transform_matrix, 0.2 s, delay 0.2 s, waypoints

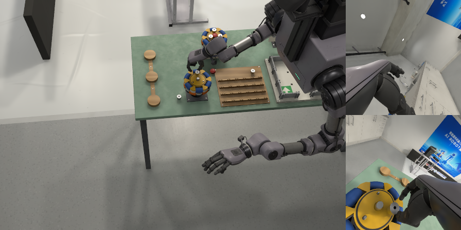R 318 -404 953, 0 1 -100, 90 -43 0, 14, tips 13 25 124, 22 65 125, 5 43 74, -11 41 66, -27 38 59. L 486 215 1096, 72 25 -65, -69 13 -71, 96, tips 15 12 123, 26 -105 124, 5 -106 125, -16 -106 122, -40 -102 103. Base. Camera 876 718 2556, -19 -48 -86, -94 35 1
right matrix: 0.435 0.901 -0.001 0.318 0.901 -0.435 0.006 -0.404 0.005 -0.003 -1.000 0.953; gripper: 0.014; thumb: 0.013 0.025 0.124; index: 0.022 0.065 0.125; middle: 0.005 0.043 0.074; ring: -0.011 0.041 0.066; little: -0.027 0.038 0.059
left matrix: 0.098 -0.688 0.719 0.486 -0.960 0.126 0.251 0.215 -0.263 -0.715 -0.648 1.096; gripper: 0.096; thumb: 0.015 0.012 0.123; index: 0.026 -0.105 0.124; middle: 0.005 -0.106 0.125; ring: -0.016 -0.106 0.122; little: -0.040 -0.102 0.103
base: 0.000 0.000 0.000

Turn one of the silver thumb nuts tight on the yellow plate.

right matrix: 0.404 0.915 -0.003 0.329 0.915 -0.404 0.002 -0.378 0.001 -0.004 -1.000 0.953; gripper: 0.015; thumb: 0.016 0.025 0.124; index: 0.022 0.068 0.125; middle: 0.005 0.044 0.073; ring: -0.012 0.040 0.065; little: -0.027 0.037 0.058
left matrix: 0.098 -0.694 0.714 0.484 -0.960 0.123 0.250 0.216 -0.261 -0.710 -0.654 1.095
base: 0.000 0.000 0.001
